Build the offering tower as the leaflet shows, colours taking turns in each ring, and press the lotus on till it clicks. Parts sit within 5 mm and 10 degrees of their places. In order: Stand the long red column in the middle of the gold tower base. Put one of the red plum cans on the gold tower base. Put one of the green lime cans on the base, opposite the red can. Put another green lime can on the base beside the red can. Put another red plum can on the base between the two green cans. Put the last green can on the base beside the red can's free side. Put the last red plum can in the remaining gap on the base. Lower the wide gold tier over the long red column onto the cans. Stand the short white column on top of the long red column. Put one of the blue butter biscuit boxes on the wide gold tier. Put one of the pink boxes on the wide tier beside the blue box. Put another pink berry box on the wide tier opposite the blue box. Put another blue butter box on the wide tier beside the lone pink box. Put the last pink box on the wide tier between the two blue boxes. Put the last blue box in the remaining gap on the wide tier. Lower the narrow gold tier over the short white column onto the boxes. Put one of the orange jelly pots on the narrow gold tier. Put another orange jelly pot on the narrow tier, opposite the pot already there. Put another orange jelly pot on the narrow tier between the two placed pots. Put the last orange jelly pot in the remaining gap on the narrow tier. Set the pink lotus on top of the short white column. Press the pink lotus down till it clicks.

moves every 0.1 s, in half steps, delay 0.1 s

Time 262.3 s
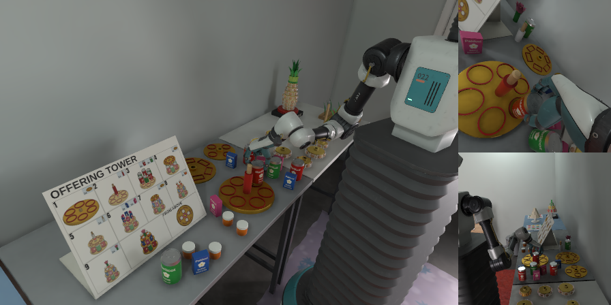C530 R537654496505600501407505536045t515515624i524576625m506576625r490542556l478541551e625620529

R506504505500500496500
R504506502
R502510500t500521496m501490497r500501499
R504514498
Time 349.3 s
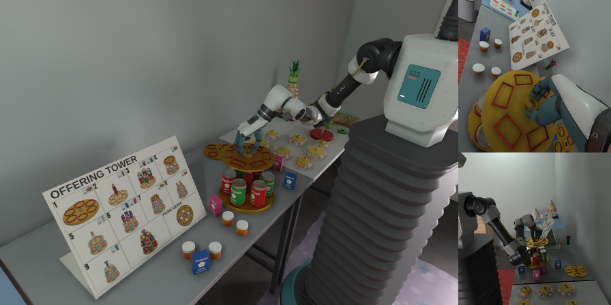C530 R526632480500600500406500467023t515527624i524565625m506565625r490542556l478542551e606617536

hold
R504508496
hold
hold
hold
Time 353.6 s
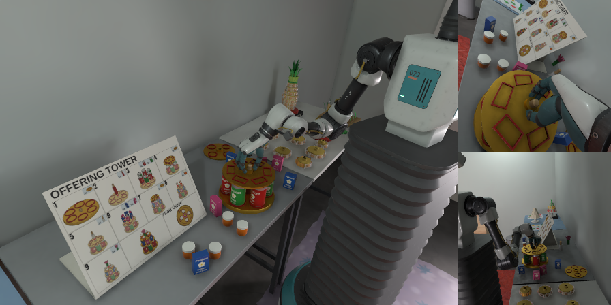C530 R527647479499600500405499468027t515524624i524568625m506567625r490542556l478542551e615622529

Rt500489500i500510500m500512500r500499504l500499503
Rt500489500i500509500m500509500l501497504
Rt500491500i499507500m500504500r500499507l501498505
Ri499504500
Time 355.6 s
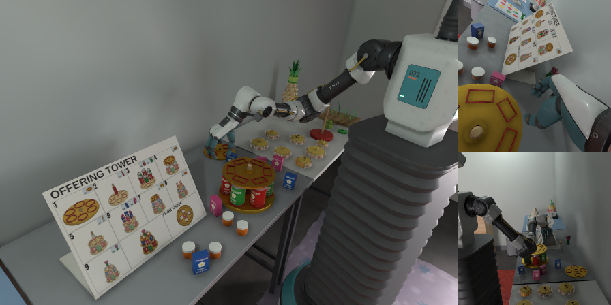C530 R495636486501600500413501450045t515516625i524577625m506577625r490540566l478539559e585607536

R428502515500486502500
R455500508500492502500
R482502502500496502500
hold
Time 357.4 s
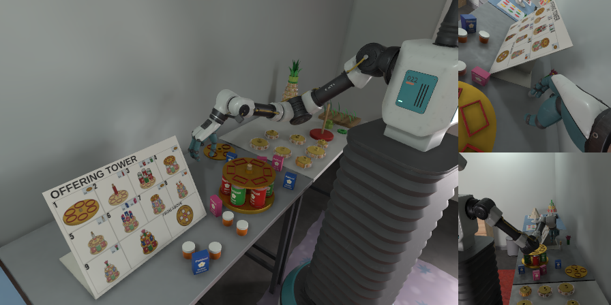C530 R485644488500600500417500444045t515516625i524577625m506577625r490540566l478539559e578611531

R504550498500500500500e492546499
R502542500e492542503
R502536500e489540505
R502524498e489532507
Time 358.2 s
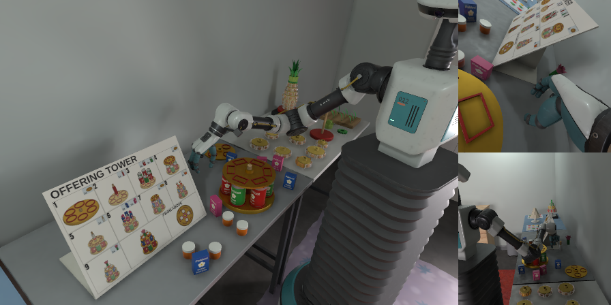C530 R484654488500600500417500444045t515516625i524577625m506577625r490540566l478539559e577622533

hold
R502490502
R495478510
R477472526
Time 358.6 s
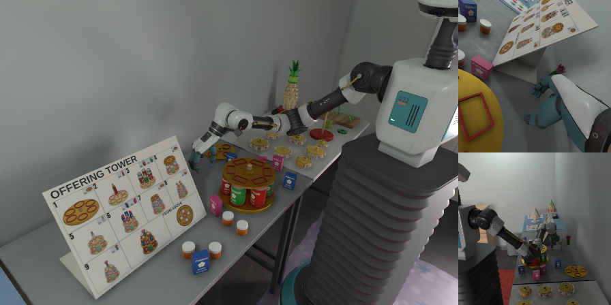C530 R484654488500600500417500444045t515516625i524577625m506577625r490540566l478539559e577622533

R460478542500502500500
R437482550
R424486543500504500500
R418488516
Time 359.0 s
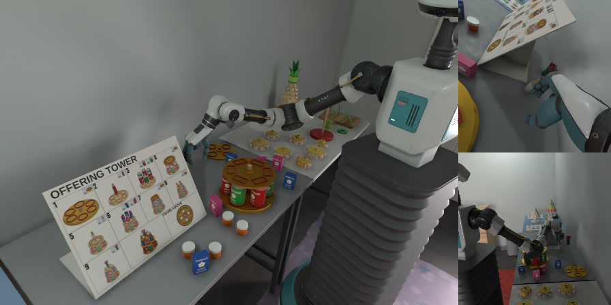C530 R473649497500600500416500446045t515516625i524577625m506577625r490540566l478539559e569616531

R423492485500504500500
R432494449
R443494428502504502500
R463494428502502502500
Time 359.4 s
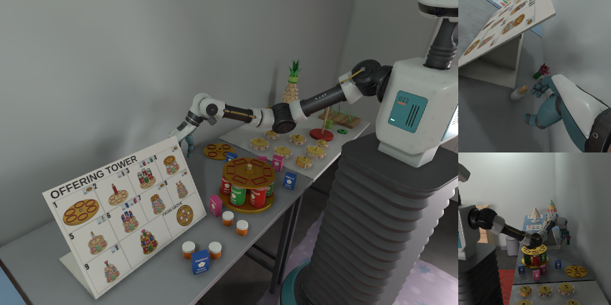C530 R459648491501600499415501447045t515516625i524577625m506577625r490540566l479539559e558610512

R479496446
R495498471
R501500488
hold
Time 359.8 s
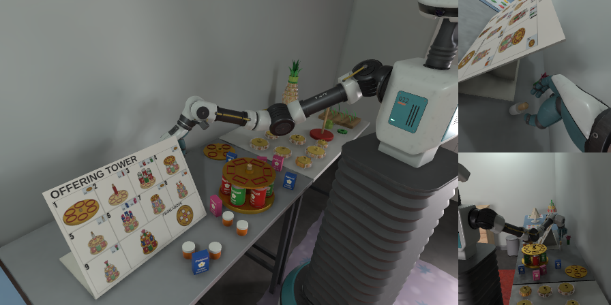C530 R456647484501600500415501448045t515516625i524577625m506577625r490540566l479539559e555608504

hold
R506532499
R506562499
R508582499
R506572499
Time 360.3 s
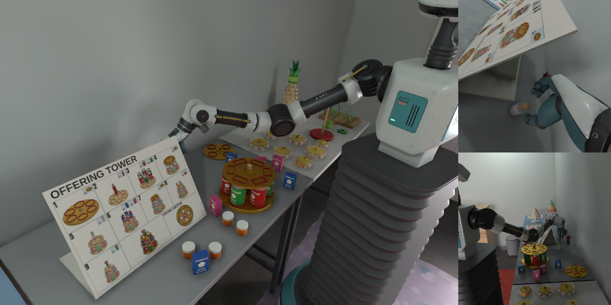C530 R456654483501600500415501448045t515516625i524577625m506577625r490540566l479539559e556609502

R506562501
R508552501
R508534499
hold
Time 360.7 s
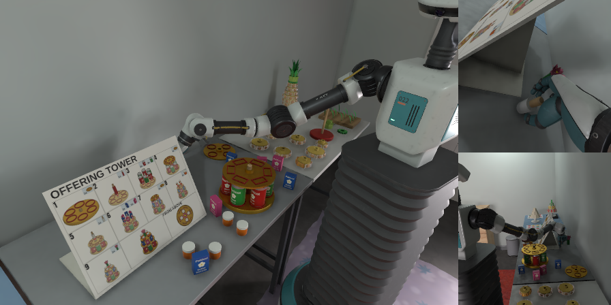C530 R456666484501600500415501448045t515516625i524577625m506577625r490540566l479539559e556608500

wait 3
R508498501
hold
R508496503
hold
hold
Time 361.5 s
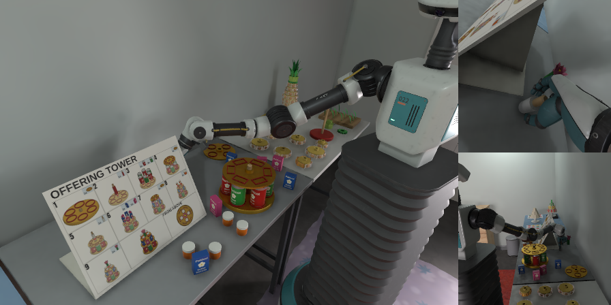C530 R455667484500600500415500448045t515516625i524577625m506577625r490540566l479539559e555608500

hold
Rt500506500i500495500m500495500
hold
Rt500506500i500495500m500495500
Rt500505500i500495500m500495500
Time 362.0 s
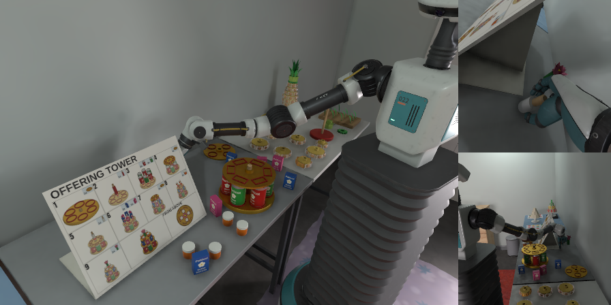C530 R455667484500600500415500448038t515520625i524573625m506573625r490540566l479539559e555608500

Rt500505500i500495500m500495500
Rt500505500i500495500m500495500
Rt500503500i500495500m500495500
Rt500501499i499500500m500495500
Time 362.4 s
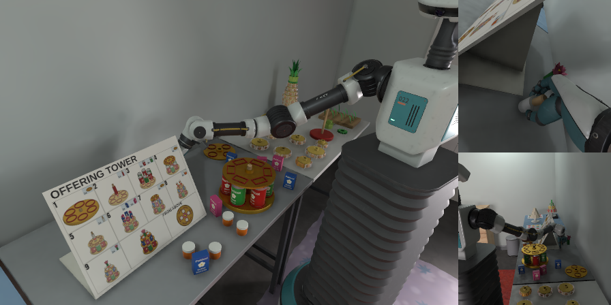C530 R455667484500600500415500448027t515525625i524568626m506567626r490540566l479539559e555608500

Rt500507498i499498499m500498499
Rt501515496i499495498m500496498r500500498l500500498
Rt501518495i499492498m500495497r500500497l501500497
Rt501516496m500494497
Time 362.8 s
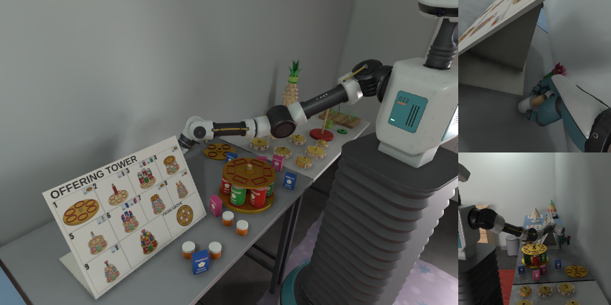C530 R455667484500600500415500448025t515527624i524568625m506566625r490540565l478539558e555608500

R508494499r500500497l501501497
R508480501r500500497
R508460501i499491498m499493498r500500497l500500498
R508428503t502516496r500500497l500500498
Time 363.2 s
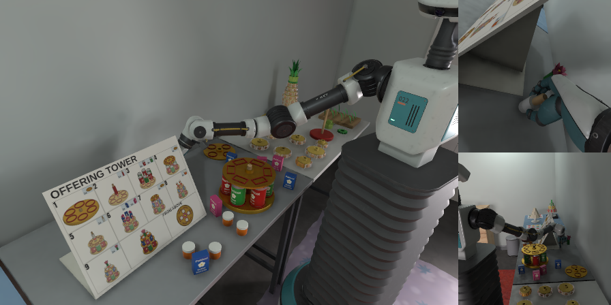C530 R455665484500600500415500448024t515527624i524568625m506566625r490540561l479540555e556609501

R508400501l500500498
R510378499r500501497l500501498
R512374499t502517495i498490497m500492497
R516374498t502519495i498489497m500491497l500501499
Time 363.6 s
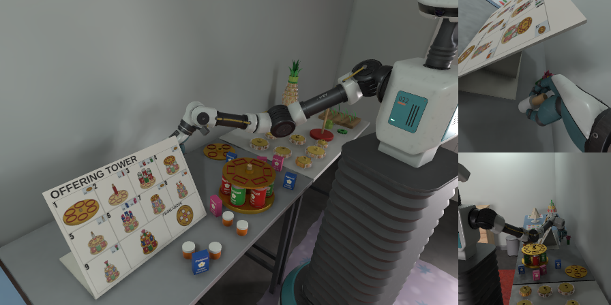C530 R456646484500600500415500448024t515527624i524568625m505566625r491541558l479540552e556608505

R520374500500502500500t502520494r499501499l500501499
R528378497
R540390498500504498500r499502499
R551418497500504498500
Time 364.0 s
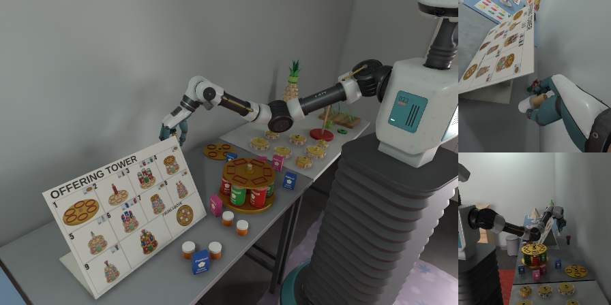C530 R460623484500600500414500449024t515527624i524567625m505565625r490542556l478542551e554605508

R561452496500504500500
R571500495500506500500
R579538495498506500500
R583570494498506498500
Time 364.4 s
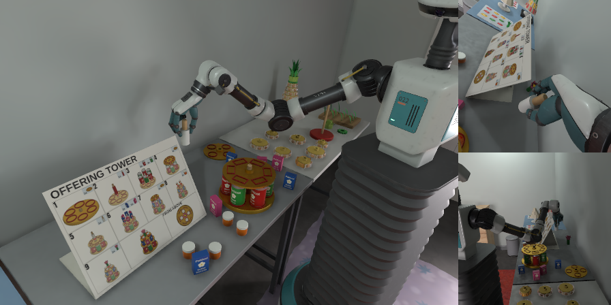C530 R471616483500600500412500452024t515527624i524567625m505565625r490543556l478542551e559611516

R585586494500506498500
R583596494500506498500
R577594495500506500500
R557578497
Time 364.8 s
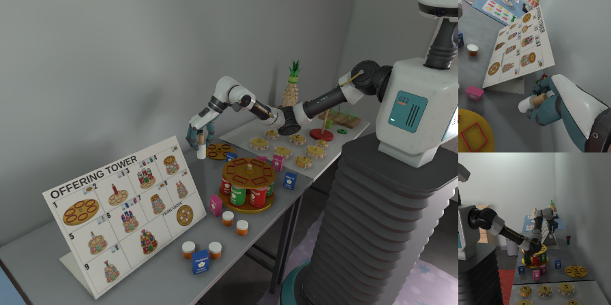C530 R486632482500600500410500455024t515527624i524567625m505565625r490543556l478542551e573621528

R534556497500504500500
R516530498
hold
hold
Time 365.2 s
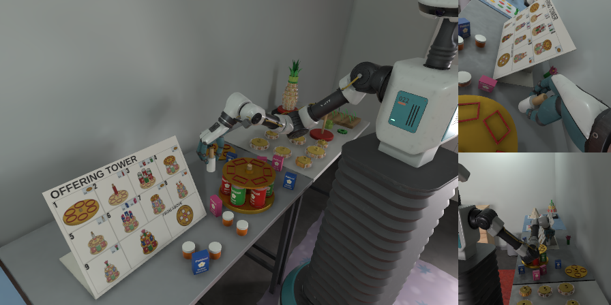C530 R492642482500600500409500458024t515527624i524567625m505565625r490543556l478542551e578624530

R502500500
hold
R502496498
R502482498e494478501
R502462498e496460500
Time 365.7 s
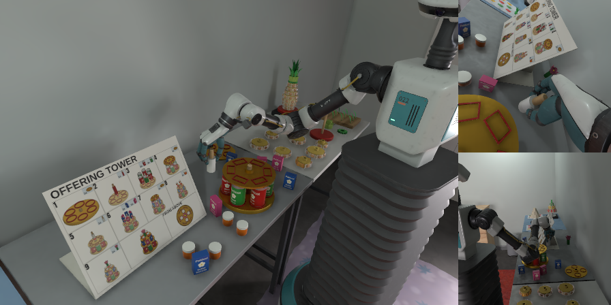C530 R492641482500600500409500458024t515527624i524567625m505565625r490543556l478542551e578624530

R502444498e496442500
R504438498e496438500
R504444498e496442500
R504450498e496444500
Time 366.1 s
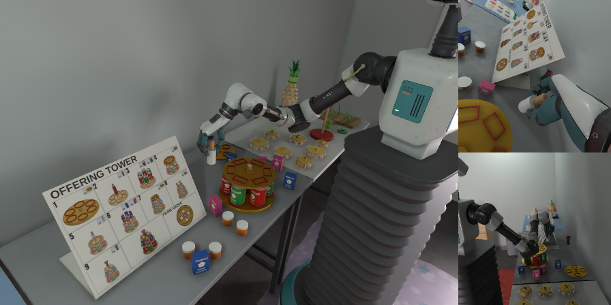C530 R492629482500600500409500457024t515527624i524567625m505565625r490543556l478542551e578614530

R504458498e498448500
R504468498e502452500
R502482498t501520494i499488497e500466500
hold
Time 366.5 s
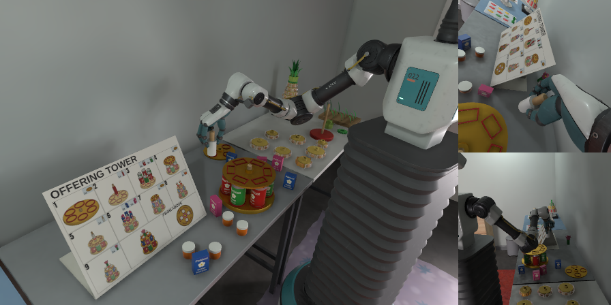C530 R492622482500600500410500457024t515527624i524567625m505565625r490543556l478542551e579606529

R504504500
R504502500
hold
hold
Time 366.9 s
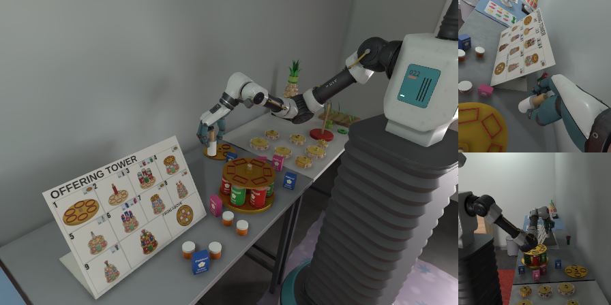C530 R492623482500600500409500458023t514528624i525567625m505565625r490543556l478542551e579606529

R520498498
R540500498500502500500
R573500497500506500500
R599500493500508500500
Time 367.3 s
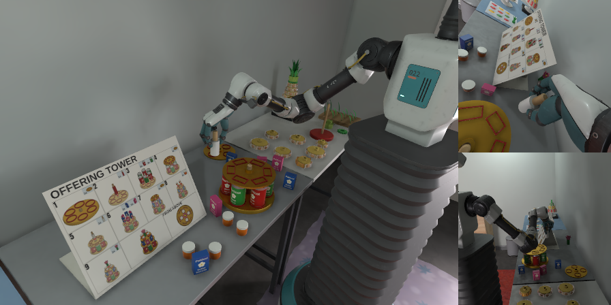C530 R496623482500600500409500458023t514528624i525567625m505565625r490543556l478542551e580606531

R617500491500510500500
R622502489500510500500
R611508490500510498500
R593514491500508498500
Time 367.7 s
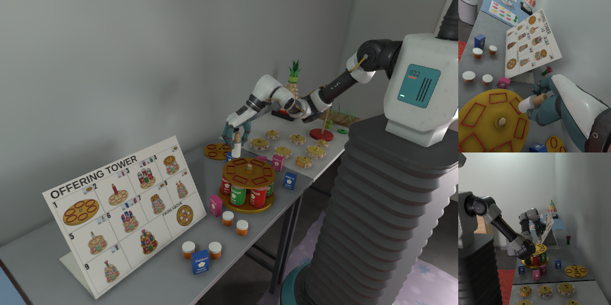C530 R519623481500600500406500465023t514528624i525567625m506565625r490543556l478542551e595610540

R563524492
R537528493t503520494m500491496
R516522496
hold
